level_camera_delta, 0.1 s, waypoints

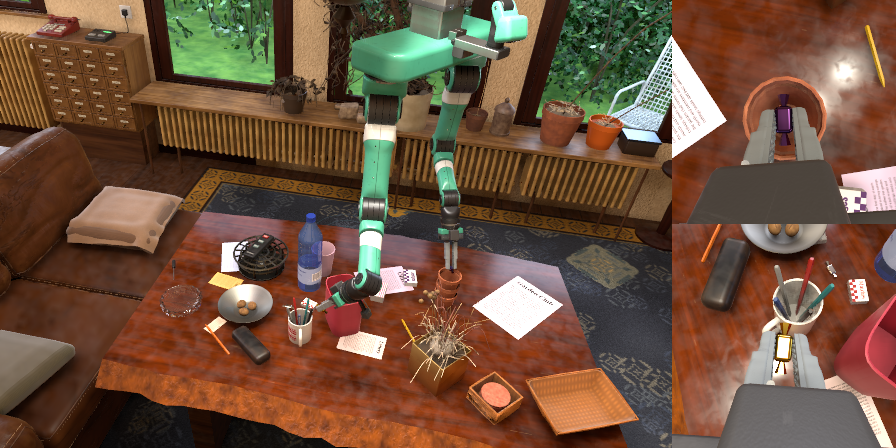R 14 1180 1174, -51 77 37, 63 4 78, 14. L 477 1220 1441, 8 86 -50, -99 0 -16, 14. Base. Camera 1417, 3 59 81, 100 -5 0

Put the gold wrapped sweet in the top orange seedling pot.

R500500500500500500498 L501531495514500503498 B500500500
